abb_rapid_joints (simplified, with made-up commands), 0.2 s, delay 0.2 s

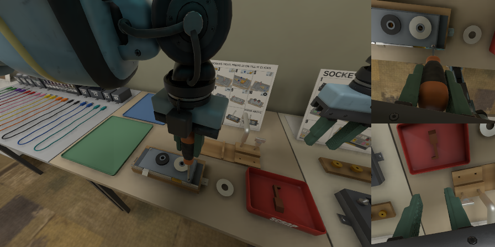R joints 138 67 -75 121 -68 112 -101, 393 -322 208, 0 0 -100, 34 94 0, 32. L joints 149 12 -88 102 -63 91 63, 391 -20 209, 1 -1 -100, -48 -88 1, 29. Torso joints 330. Base. Camera 223 -4 420, 76 -4 -65, -5 -100 0
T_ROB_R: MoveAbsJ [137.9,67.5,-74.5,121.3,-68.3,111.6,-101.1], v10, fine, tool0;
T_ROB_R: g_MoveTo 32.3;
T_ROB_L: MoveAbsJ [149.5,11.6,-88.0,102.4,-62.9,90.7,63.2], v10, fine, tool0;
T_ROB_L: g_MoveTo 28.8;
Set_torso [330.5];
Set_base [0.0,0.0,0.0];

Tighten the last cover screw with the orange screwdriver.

T_ROB_R: MoveAbsJ [138.0,67.4,-74.4,121.2,-68.2,111.8,-101.1], v10, fine, tool0;
T_ROB_L: MoveAbsJ [142.5,11.0,-81.1,102.1,-67.9,97.2,12.2], v150, fine, tool0;
T_ROB_L: g_MoveTo 0.0;
Set_torso [329.4];
